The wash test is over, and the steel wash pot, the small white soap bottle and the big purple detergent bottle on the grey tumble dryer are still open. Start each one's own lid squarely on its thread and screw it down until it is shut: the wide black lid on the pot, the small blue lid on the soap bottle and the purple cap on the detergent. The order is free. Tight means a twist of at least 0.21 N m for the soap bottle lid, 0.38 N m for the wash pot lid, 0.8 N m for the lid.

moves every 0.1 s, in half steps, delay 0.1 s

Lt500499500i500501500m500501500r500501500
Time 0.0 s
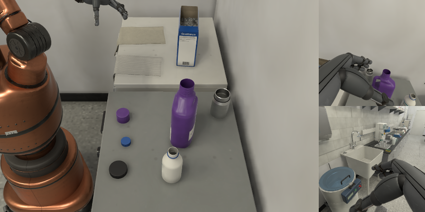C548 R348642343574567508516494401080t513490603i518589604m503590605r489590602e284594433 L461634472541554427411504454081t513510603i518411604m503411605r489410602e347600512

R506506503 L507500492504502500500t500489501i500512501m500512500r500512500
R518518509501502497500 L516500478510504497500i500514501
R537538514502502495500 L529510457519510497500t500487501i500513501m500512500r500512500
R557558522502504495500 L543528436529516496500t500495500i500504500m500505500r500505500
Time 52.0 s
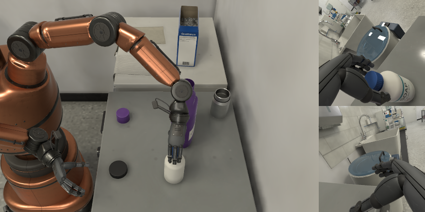C548 R439729380593538499499500400080t512489603i517589604m503590605r489590602e333672403 L513715399500600500510500600065t513499604i518423605m503420605r490424602e461636458

hold
hold
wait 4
L498492501
L500478500
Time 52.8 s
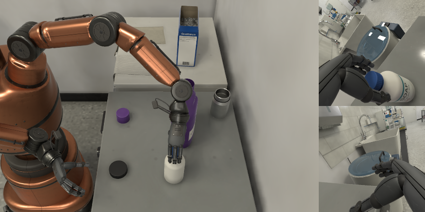C548 R439729380593538499499500400080t512489603i517589604m503590605r489590602e333672403 L513715399500600500510500600063t513498604i518424605m503423605r489423602e461636458

L500460504500498500500t500506500i500494500m500494500r500494500
L504438516500488500500
L508426532500472500500
L515428553501454502500
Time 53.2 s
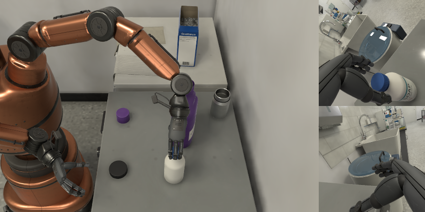C548 R440729380593538499499500400080t512489603i517589604m503590605r489590602e333672403 L514707400500600500506500600071t512503604i518419605m503419605r489419602e459630460

L520440571501440502500
L523446578500432500500
L522448576500432500500
L522446576501432502500
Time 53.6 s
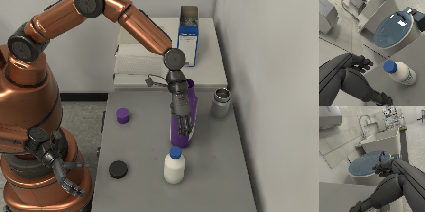C548 R439729380593537499499500400080t512489603i517589604m503590605r489590602e333672403 L517693414500600500464500593075t512504604i518418605m503417605r489417602e450613467

L522446576501434502500
L522446576502434499500
L521448575502434499500
L521448575500434500500
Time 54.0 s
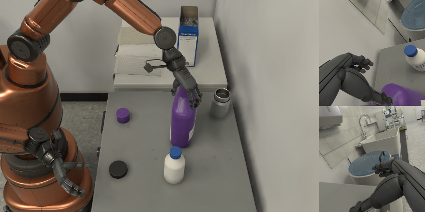C548 R439729380593537499499500400080t512489603i517589604m503590605r489590602e333672403 L522682431500600500423500564075t512504604i518418605m503417605r489417602e440601468

L520452568500438500500
L515464553501454502500
L511476533501470502500
L506488515
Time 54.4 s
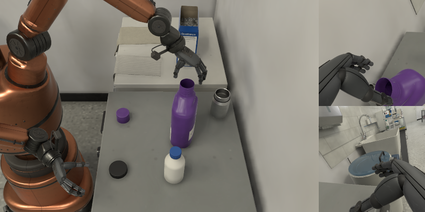C548 R439729380593537499499500400080t512489603i517589604m503590605r489590602e333672403 L526672446500600500403500526075t512504604i518418605m503417605r489417602e433596467

L502496504502496499500
hold
hold
L498500501
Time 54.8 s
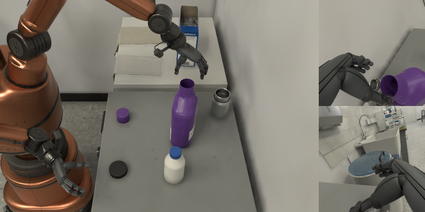C548 R439729380593538499499500400080t512489603i517589604m503590605r489590602e333672403 L527670448500600500402500519075t512504604i518418605m503417605r489417602e433596467

hold
hold
R497498499
hold
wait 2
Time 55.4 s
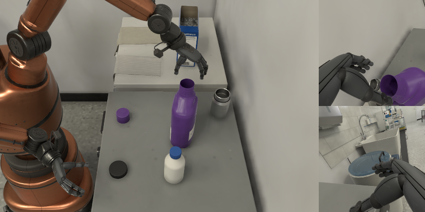C548 R439729380593538499499500400080t512489603i517589604m503590605r489590602e333672402 L527670448500600500402500519075t512504604i518418605m503417605r489417602e433596467

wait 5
R500500500
L498508501
L494522501
L491538500
L488550499
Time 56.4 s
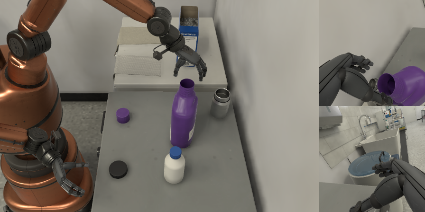C548 R439729380593538499499500400080t512489603i517589604m503590605r489590602e333672403 L526674448500600500402500519075t512504604i518418605m503417605r489417602e433596466

L489554501
L492548502
L496538500
L498532501
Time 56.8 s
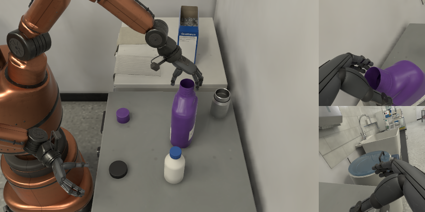C548 R439729380593538499499500400080t512489603i517589604m503590605r489590602e333672403 L524684448500600500402500519075t512504604i518418605m503417605r489417602e436598465

L498522501
L499510503
hold
hold
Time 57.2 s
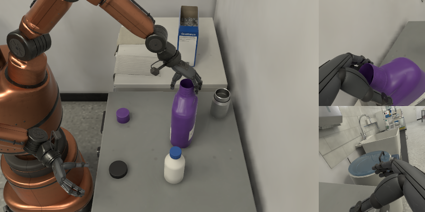C548 R439729380593538499499500400080t512489603i517589604m503590605r489590602e333672402 L524688448500600500402500519075t512504604i518418605m503417605r489417602e438600465

L499498498t500494500i500505500m500505500r500505500
hold
Li500505500m500505500r500505500
Lt500495500i500505500m500505500r500505500
Lt500494500i500505500m500505500r500505500
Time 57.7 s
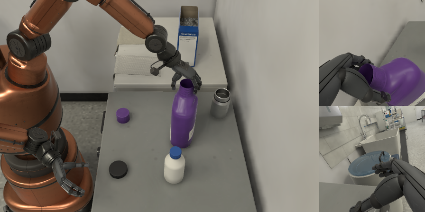C548 R439729380593538499499500400080t512489603i517589604m503590605r489590602e333672402 L524688448500600500402500519064t513499604i518423605m503422605r489422602e438600465

Lt500494500i500505500m500505500r500505500
Lt500495500i500505500m500499500r500505500
Lt500495500i499500500m500499500r500505500
Lt500495500i500499500r500505500
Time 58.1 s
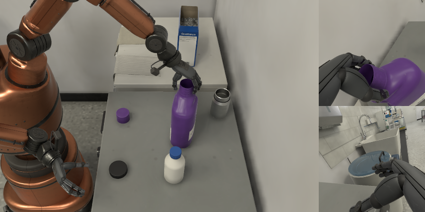C548 R439729380593538499499500400080t512489603i517589604m503590605r489590602e333672402 L524688448500600500402500519055t513492604i518427605m503424605r489428602e438600465

Lt500495500i500499500r501500500
Lt500496500
Lt500496500
Lt500496500
hold
Lt500497500
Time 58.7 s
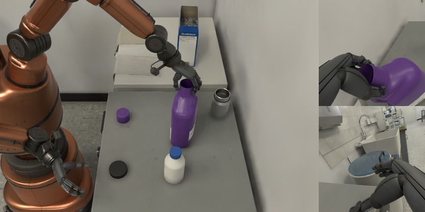C548 R439729380593538499499500400080t512489603i517589604m503590605r489590602e333672403 L524688448500600500402500519048t513485604i518426605m503423605r490427602e438600465

Lt500497500
hold
Lt500494499i500505500m500503500r500501500
Lt502479494i500515499m500508499r500504500
Lt503465486i499523497m501513499r500506500
Lt504463483i499524496m501513498r500507500
Lt504462483i499526495m501515498r501507499
hold
Lr501507499
hold
Lt502466485i499523496m501513498
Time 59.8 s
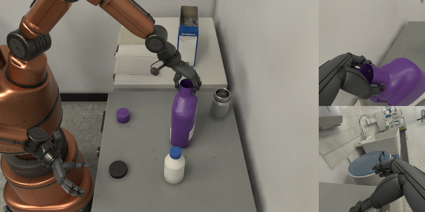C548 R439729380593538499499500400080t512489603i517589604m503590605r489590602e333672402 L524688448500600500402500519042t514481604i518428605m503425605r489429602e438600465

Lt501473490i499518498m500510499r501505500
L500496500
L500492500
L500486500
L500480500t502469488i499521497m501512499
R498498501 L498474501t502465485i499523496m501513498r501506499
L498468501t503462482i499525495m501514498r501507499
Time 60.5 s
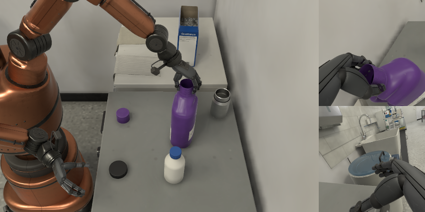C548 R440729380593538499499500400080t512489603i517589604m503590605r489590602e333672402 L524688448499600500402499519042t513481604i518429605m503425605r489429602e437600465

L493464499499504498500
L486464496499508498500
L475454491499514498500
L463452486499520498500
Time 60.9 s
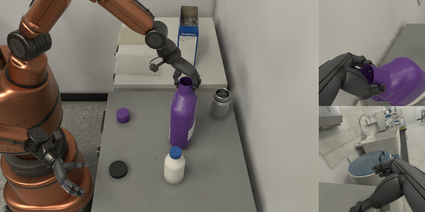C548 R440729380593538499499500400080t512489603i517589604m503590605r489590602e333672403 L523684447499600500403499522042t513481604i519429605m503425606r489430602e435598466

L454452481499524498500
L448456478499528498500
L444458475499532498500
L442466476500534500500
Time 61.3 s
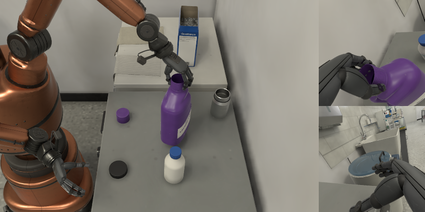C548 R440729380593538499499500400080t512489603i517589604m503590605r489590602e333672403 L514677443500600500408500539042t513482604i519429605m503425606r489430602e428592471

L441478475500534500500
L439490475499534498500
L439500475499534498500
L442510476500534500500
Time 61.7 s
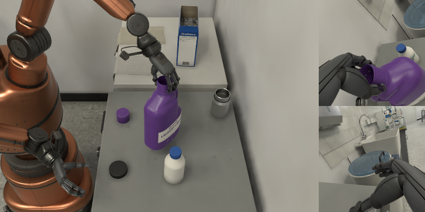C548 R440729380593538499499500400080t512489603i517589604m503590605r489590602e333672403 L502675436500600500421500561042t513482604i519429605m503426606r489430602e422589474

L445516477500532500500
L448518478499530498500
L457518482499524498500
L467516488500518500500
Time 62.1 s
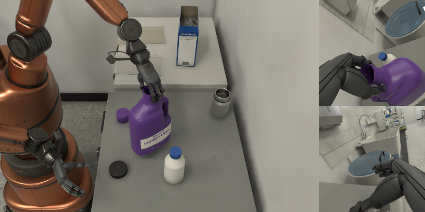C548 R440729380593538499499500400080t512489603i517589604m503590605r489590602e333672403 L491680431500600500438500578042t513482604i519429605m503426606r489430602e421588474

L478514493500512500500
L487512498
L494510501
L496506502
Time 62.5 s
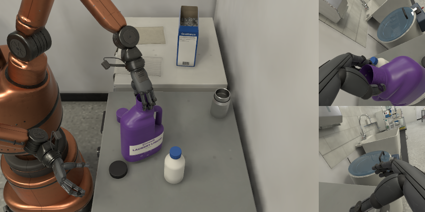C548 R440729380593538499499500400080t512489603i517589604m503590605r489590602e333672403 L486686429500600501445499584042t513482604i519429605m503426606r489430602e423589473

L496500502
hold
hold
hold
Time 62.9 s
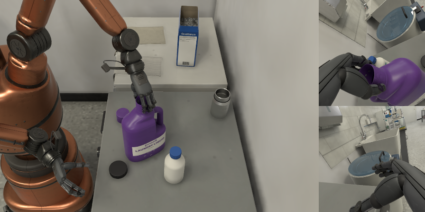C548 R439729380593538499499500400080t512489603i517589604m503590605r489590602e333672403 L486688428500600501445499584042t513482604i519429605m503425606r489430602e424590472

hold
hold
hold
hold
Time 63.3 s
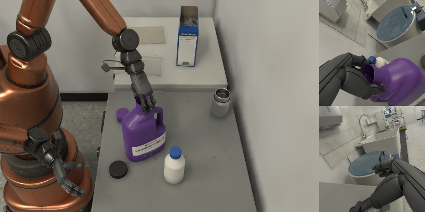C548 R439729380593538499499500400080t512489603i517589604m503590605r489590602e333672403 L486688428500600501445499584042t513482604i519429605m503425606r489430602e424590472

hold
hold
hold
hold
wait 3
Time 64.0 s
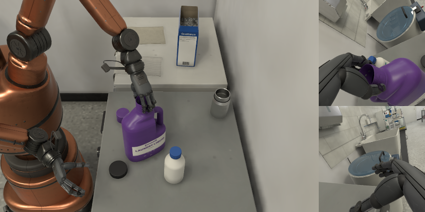C548 R439729380593538499499500400080t512489603i517589604m503590605r489590602e333672403 L486688429500600501445499584042t513482604i519429605m503425606r489430602e424590472

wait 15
Rt500498500i500503499m500501500
Rt501492497i500510496m500506497r500503498
Rt500486492i500516490m500513492r500509495
Rt499484489i500517488m500514491r500517489
Rt500487488i500512489m500514489r500517488
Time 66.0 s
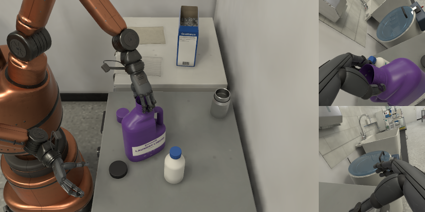C548 R439729380593538499499500400080t513482600i517598600m503595603r489593601e333672403 L486688429500600501445499584042t513482604i519429605m503425606r489430602e424590472

Rt500492493m501510492
Rt501496496r500506494
Rt500499499
R499498503t500502501i500498502m500499501r500499501 L498502501t503468487i498520497m500511498r500505500
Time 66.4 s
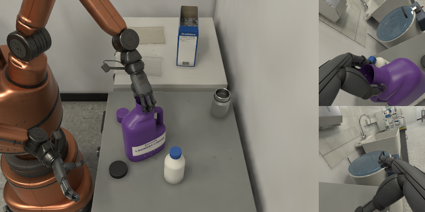C548 R439729380593538499499500400080t513469590i517609590m503610592r489610589e333672403 L486688429500600501445499584042t513482604i519429605m503425606r489430602e424590472

R507492512500494500500t500504502i500498502 Lt501487497i499508500m500504500r500502500
R516486526499488503500t500501501 L497498504t500501500i500499500m500499500r500499500
R533476546498478505500t500504504i500498502m500498501 Lt500503500i501497500m500497500r500497500
R547468568499468507500t500499500i500500501m500499500 Lt500505500i500496500m500495500r500495500
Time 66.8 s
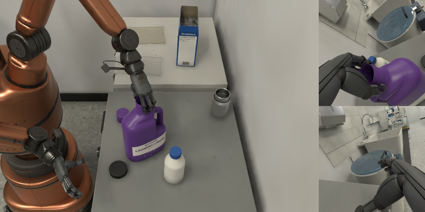C548 R441728383592538503503500400080t513471591i517608591m504609593r489609590e333670403 L486688428500600500445500584044t513483605i519428606m503424606r489429602e424590472

R557462581500460504500t500503502i500498501m500498501 Lt500522499i500486500m500485500r501488500
R558462584501458502500t500498499i500501500m500501500 Lt499523499i499484498r501486500
R556462579501460497500t500499499m500501500 Lt499517500i499490499m500492500r501491500
R554464576502462495500 L499498498t499505500i499501500m500502499r500499500
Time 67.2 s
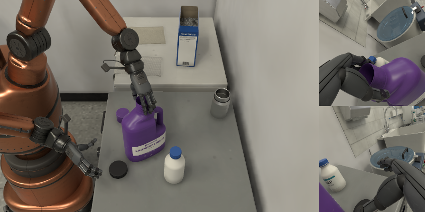C548 R452721400587541527530500405080t513473592i517606592m504607593r489609590e339664405 L486688429500600500445500584074t513499605i519414605m503412606r489418602e424590472

R541472560502470495500 L500486500i499503500m500507499r500502500
R527480538502482495500 L500470500i500504500
R513490520503490496500 L498446501i500502500
L496430502497502499500t500504499i500497500m500498500r500496500
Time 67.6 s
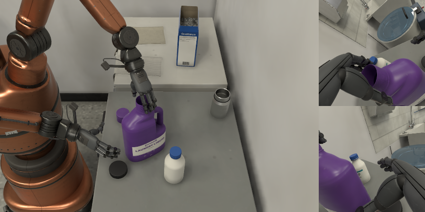C548 R461714413580538546550500413080t513471591i517608592m504608593r489609590e342666407 L486685429500600500445500584076t512504605i518416605m503416605r490417602e422589473

L490432515488502490500
L482448530475500479500
L477474537471500475500
L477496537471500475500
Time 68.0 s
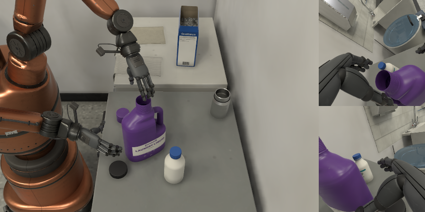C548 R462714414579537548552500414080t513471591i517608592m504608593r489609590e342666407 L484672431508599491446512583081t512507604i518413605m503414605r490413602e412585480

L480508535471500475500
L477518542467500472500
L470528554463500468500
L470536559469498471500
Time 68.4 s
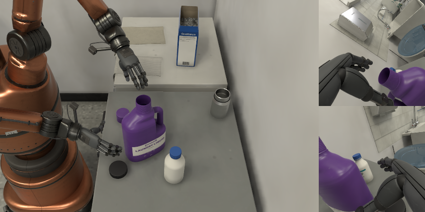C548 R461714414580537548552500414080t513471591i517608592m504608593r489609590e342666407 L479673439526591469452541577081t512508604i518413605m503414605r490413602e409584484

L478540548484498483500
L482544534494500494500
L483548532497500499500
L484560533506500506500e572542448
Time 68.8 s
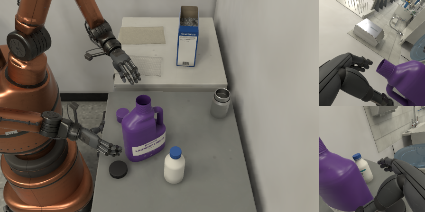C548 R462714414580537548552500414080t513471591i517608592m504608593r489609590e342666407 L474681449540581456458558570081t512508604i518413605m503414605r490413602e422589478

L482574534514500513500e572552426
L479582529524502519500e562554424
L477590530529500525500e549550442
L480592531533500528500e543550452
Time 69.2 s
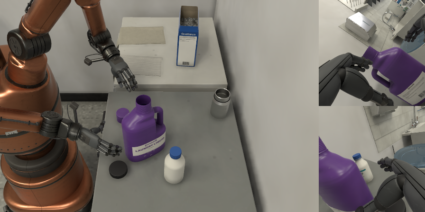C548 R462714414580537548551500414080t513471591i517608592m504608593r489609590e342666407 L470697456532588464454548575081t512508604i518413605m503414605r490413602e437599465

L481594533533500528500
L484592529531500529500
L484590529530498527500
L486572525525498521500
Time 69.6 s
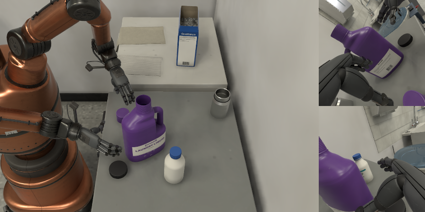C548 R461714414580537548551500414080t513471591i517608592m504608593r489609590e342666407 L465717463512598486446518582081t512508604i518413605m503414605r490413602e447612455

L491548516516500514500
L495524507511500508500
L496508502
hold
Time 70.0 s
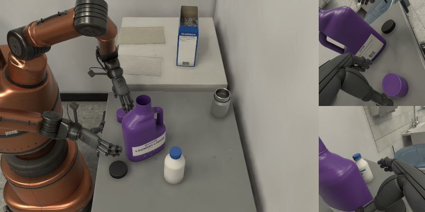C548 R462714414580537548552500414080t513471591i517608592m504608593r489609590e342666407 L463729467500600500445500583081t512508604i518413605m503414605r490413602e450620449

hold
hold
hold
R510502506 L496512502t500497501i500502500m500501500r500503500
R522506511 L492526502t501492502i500502501m500502501
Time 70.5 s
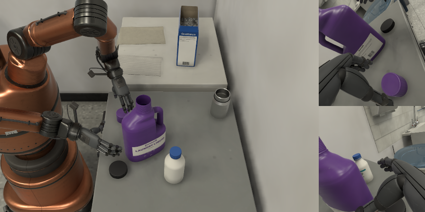C548 R461714414580537548552500414080t513471591i517608592m504608593r489609590e342666407 L463729467500600500445500583081t512508604i518413605m503414605r490413602e450620449

R535510520 L494536501t500497500i500502500m500502500
R544512524t500503503i500493505m500495504r500495504 L496538500t500494501i500501500m500502500
R543512525t500504504 L496538500t500491501i500505501m500503500
R536508522m500495504r500495504 L496536502t500502500i500500499m501500500
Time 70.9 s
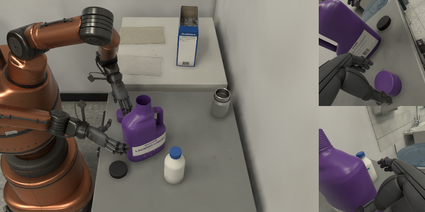C548 R469716418579537548552500414080t513472592i517607593m504608594r489608590e349669412 L461736467500600500445500583074t512503605i518416606m503416605r490416602e454628448

R528506519t500503502m500497502r500497502 L498536501i500499500
R521506514m500498501 L500534500t500507499i500498499m500499500
R510504506t500502501 L500530500i500499500
R503500501t500501500i500498501m500498501 L498524501
